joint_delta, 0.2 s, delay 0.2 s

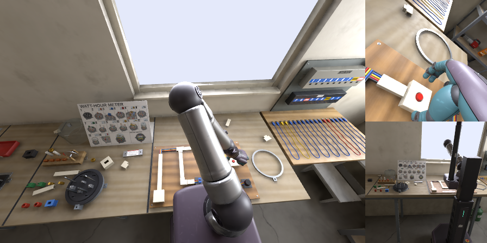R joints -24 55 -43 133 67 -2 21, 323 -190 909, 0 1 -100, -3 -100 -1, 68, tips 15 5 124, 24 88 125, 7 88 125, -10 40 66, -22 39 59. Torso joints 792. Base. Head -4 51. Camera 18 149 1672, 63 -4 -77, -7 -100 0

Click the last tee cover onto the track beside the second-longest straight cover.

R455623336412461711605482t500510500i500492500m500493500r500500500l501500501 T501
